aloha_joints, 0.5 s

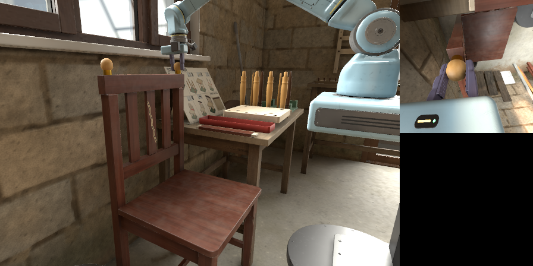R joints -5 53 -3 64 -20 79 -116, 697 40 903, -7 -1 -100, -99 -11 8, 31. Torso joints 484. Camera 115 872 892, 49 -83 -25, -86 -51 1
[-0.093, 0.924, -0.055, 1.123, -0.355, 1.383, -2.031, 0.43, 0.484]

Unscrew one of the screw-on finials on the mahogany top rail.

[-0.026, 0.919, 0.071, 1.135, -0.503, 1.354, -2.542, 0.60, 0.484]
